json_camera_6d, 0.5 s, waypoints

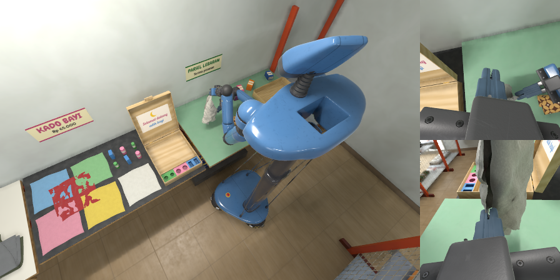R 63 -240 1666, -68 73 -12, -72 -62 31, 2. L 9 -339 1487, -43 -12 89, 90 -6 43, 2. Base. Camera 2323, 5 -54 -84
{"right": {"position": [0.063, -0.240, 1.666], "rotation": [-0.148, -0.297, -0.943, -0.720, -0.621, 0.309], "gripper": 0.002}, "left": {"position": [0.009, -0.339, 1.487], "rotation": [-0.002, -0.991, -0.136, 0.903, -0.060, 0.425], "gripper": 0.002}, "base": [0.000, 0.000, 0.000]}

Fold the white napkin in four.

{"right": {"position": [0.089, -0.254, 1.653], "rotation": [-0.285, -0.104, -0.953, -0.635, -0.724, 0.269], "gripper": 0.000}, "left": {"position": [-0.007, -0.324, 1.483], "rotation": [-0.333, -0.903, -0.270, 0.838, -0.415, 0.355], "gripper": 0.000}, "base": [0.000, 0.000, 0.000]}
